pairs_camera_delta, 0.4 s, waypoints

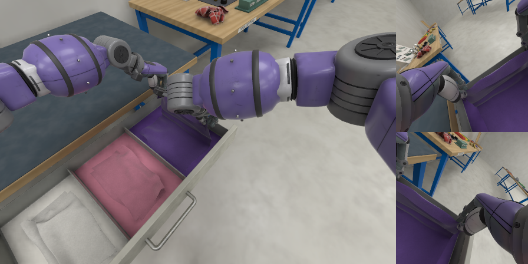R 24 -36 576, 0 58 81, 61 -64 46, 0, tips 16 41 123, 23 53 125, 4 51 124, -12 48 122. L -134 -144 651, 1 58 81, -66 61 -43, 0, tips 16 -41 124, 23 -53 125, 5 -50 124, -13 -48 122. Base. Head 6 54. Camera 1279, 0 -58 -81

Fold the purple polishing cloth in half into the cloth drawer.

R: position x=+9 y=+6 z=+26 rotation rx=+0.4 ry=+0.2 rz=-0.1 thumb thumb_x=+2 thumb_y=+21 thumb_z=-10 index index_x=-3 index_y=-14 index_z=-6 middle middle_x=+0 middle_y=-4 middle_z=-2 ring ring_x=+0 ring_y=+0 ring_z=+0 | L: position x=+9 y=+7 z=+26 rotation rx=+0.2 ry=-0.1 rz=+0.0 thumb thumb_x=+2 thumb_y=-22 thumb_z=-10 index index_x=-3 index_y=+15 index_z=-7 middle middle_x=+0 middle_y=+5 middle_z=-2 ring ring_x=+0 ring_y=+0 ring_z=+0 | base forward=+0 left=+0 turn_left=+0.0
